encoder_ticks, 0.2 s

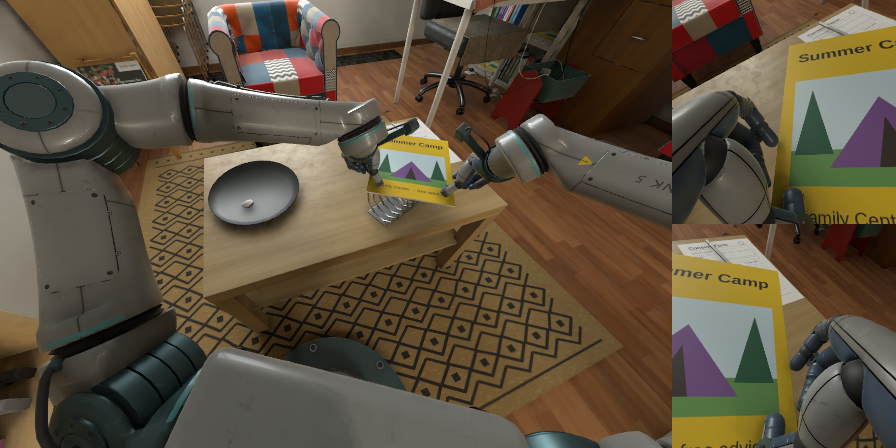R joints 142 54 46 115 68 67 -106, 562 -169 595, 7 35 -93, 89 -44 -10, 24, tips 16 18 106, 16 78 105, 6 37 87, -8 31 78, -18 32 70. L joints 131 30 60 106 68 71 -92, 563 10 595, 4 -35 -94, -91 -39 10, 23, tips 17 -19 106, 16 -78 105, 6 -36 87, -8 -32 78, -18 -32 70. Torso joints 334. Camera 121 15 981, 57 12 -81, 21 -98 0
3662,2662,2574,3351,2819,2814,843,24,16,18,106,16,78,105,6,37,87,-8,31,78,-18,32,70,3541,2387,2729,3255,2823,2851,997,23,17,-19,106,16,-78,105,6,-36,87,-8,-32,78,-18,-32,70,334

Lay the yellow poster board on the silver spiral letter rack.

3659,2659,2577,3354,2819,2807,843,9,16,18,106,18,69,103,6,37,87,-8,31,78,-18,32,71,3538,2384,2731,3256,2821,2844,997,19,17,-19,106,18,-70,103,6,-36,87,-8,-31,78,-18,-32,70,334
